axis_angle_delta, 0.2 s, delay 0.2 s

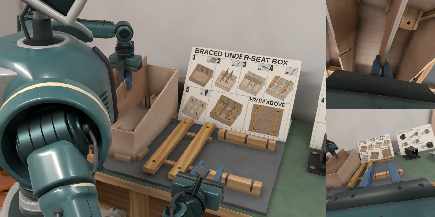R 384 -29 182, 58 82 0, 82 -58 0, 40. L 244 541 176, 3 3 -100, 82 -57 1, 6. Base. Camera 114 -761 723, 18 88 -44, 98 -20 1

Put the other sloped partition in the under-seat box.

right position: 0.0 0.0 0.0
left position: 0.0 0.0 -4.6; gripper: 0.0
base: 0.0 0.0 0.0
